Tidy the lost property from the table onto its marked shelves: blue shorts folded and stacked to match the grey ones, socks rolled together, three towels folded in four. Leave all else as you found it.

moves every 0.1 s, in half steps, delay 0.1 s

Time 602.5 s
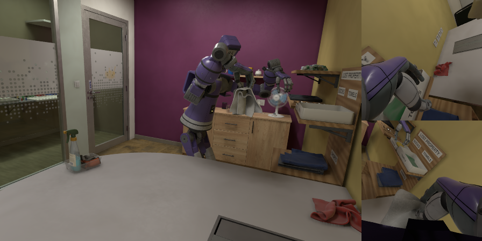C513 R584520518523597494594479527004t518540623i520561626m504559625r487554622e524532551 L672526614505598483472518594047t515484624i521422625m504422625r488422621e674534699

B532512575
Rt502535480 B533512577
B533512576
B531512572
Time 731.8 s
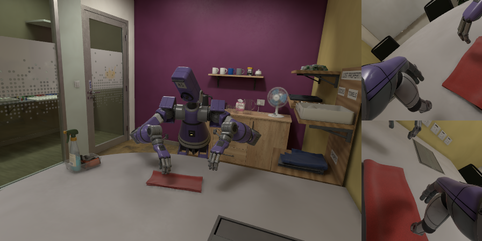C513 R483634528497600491557494418058t515510624i521584625m504584625r488584622e432612611 L549620515494599491557511582051t515486624i521420625m504420625r488420622e618600586

R521510505501470502500 L514486510498510501500i500501500m500501500
R521510505500470500500 L514486510500510500500
R522508507500470500500 L513486508501510502500r500501500
R524510507501470502500 L514486510499510503500
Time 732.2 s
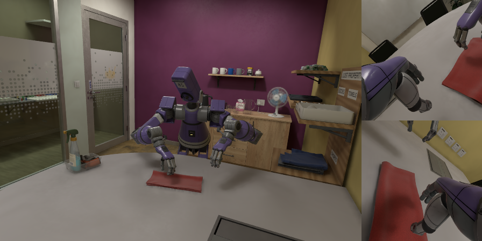C513 R487636529498600491573495432058t515510624i521584625m504584625r488584622e434612609 L552617517493599491562512577049t515486624i521421625m504421625r488420622e621598588

R521510505501472502500i500499500m500499500 L514488510498508501500
R522508507501472502500 L514486510500508500500
R522508507501472502500 L514486510500510500500t500499500i500501500m500501500e513486508
R521508505501470502500 L513486508498510501500
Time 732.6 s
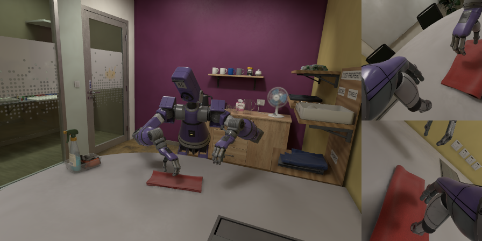C513 R492638531499600491586497450058t515510624i521583625m504583625r488584622e437612607 L555614519492599490567513573049t515485624i521421625m504421625r488421622e624597590

R521510505501470502500 L513486508499508503500t500498500r500501500
R522510507501472502500 L514486510501508502500t500499500
R522510507501472502500t500501500 L514486510500510500500
R521508505501472502500 L514486510498510501500
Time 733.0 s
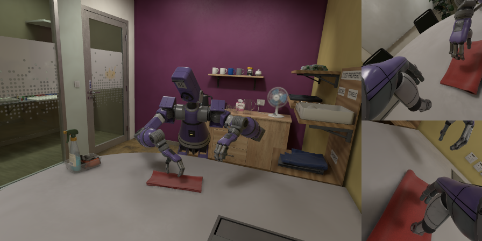C513 R497640532499600491595498470057t516510624i521583625m504583625r488584622e440611604 L558611521490599490572514568047t515484624i521422625m504422625r488421622e627595592

R517506505500478500500 L511490507498508501500
R510504503500488500500
hold
L500500500
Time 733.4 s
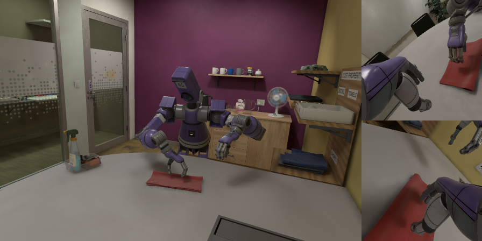C513 R500641533500600491598499483057t516511624i521583625m504583625r488584622e444611602 L560609522489599490575515564047t515484624i521422625m504422625r488422622e628594593

hold
hold
R500508500
R500516500500502500500
R498520501
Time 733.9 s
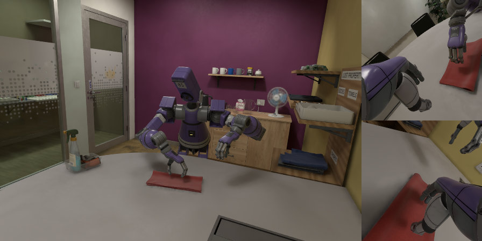C513 R500642533500600491598499482057t516511624i521583625m504583625r488584622e444611602 L560609522489599490575515564047t515484624i521422625m504422625r488422622e628594593

R498520501
R498520501
R500520500500502500500
R500520500
